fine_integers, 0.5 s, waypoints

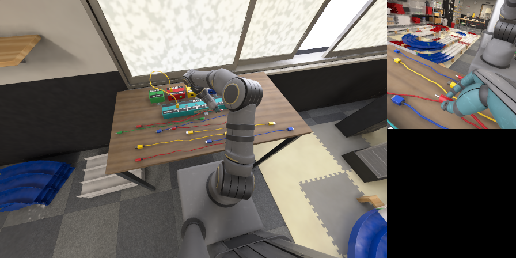R 433 -87 91, 8 -58 -81, -99 -10 -3, 0, tips 12 33 105, 13 54 106, 5 37 55. Base. Camera 7 144 626, 52 -11 -85, -21 -98 0
43276,-8658,9102,19687,-17995,6626,0,1225,3321,10452,1255,5430,10555,505,3709,5480,0,0,0

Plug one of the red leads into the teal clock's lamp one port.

40778,-7411,10800,16187,-25025,2896,0,1322,4378,10051,1489,4177,10156,531,3806,5300,-6,18,0
